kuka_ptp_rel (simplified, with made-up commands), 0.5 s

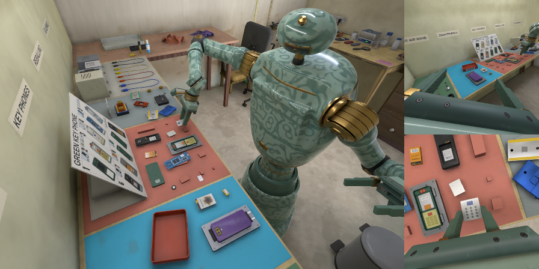R joints 119 70 -120 137 -140 86 53, 428 -293 52, 34 -5 -94, -12 -99 1, 42. L joints -31 10 88 136 -75 97 -105, 218 402 209, 86 -51 -7, -49 -77 -40, 110. Torso joints 264. Base. Camera 719 467 675, -35 -66 -66, -89 46 0

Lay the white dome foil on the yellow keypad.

R: PTP_REL {A1 -3.60, A2 -20.00, A3 5.41, A4 -5.53, A5 7.07, A6 1.40, A7 7.71}
R: GRIP(39.4)
L: PTP_REL {A1 0.03, A2 0.09, A3 0.16, A4 0.04, A5 0.11, A6 -0.03, A7 0.18}
SET_torso({t1 -0.9})
